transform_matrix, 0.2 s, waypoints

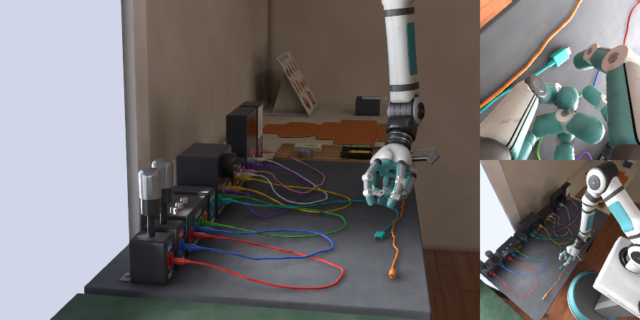R 395 83 58, 17 62 -76, 98 -2 20, 27, tips 0 11 129, 35 -11 146, 21 30 146, 14 -9 109, 21 8 85. Base. Camera 407 1730 519, 18 -96 -21, -98 -19 0
matrix: -0.106 0.980 0.166 0.395 0.782 -0.021 0.623 0.083 0.614 0.196 -0.765 0.058; gripper: 0.027; thumb: 0.000 0.011 0.129; index: 0.035 -0.011 0.146; middle: 0.021 0.030 0.146; ring: 0.014 -0.009 0.109; little: 0.021 0.008 0.085
base: 0.000 0.000 0.000

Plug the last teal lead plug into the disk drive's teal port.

matrix: -0.124 0.979 0.161 0.396 0.770 -0.008 0.638 0.090 0.626 0.203 -0.753 0.044; gripper: 0.041; thumb: 0.000 0.028 0.101; ring: 0.012 -0.017 0.095; little: 0.020 0.007 0.094
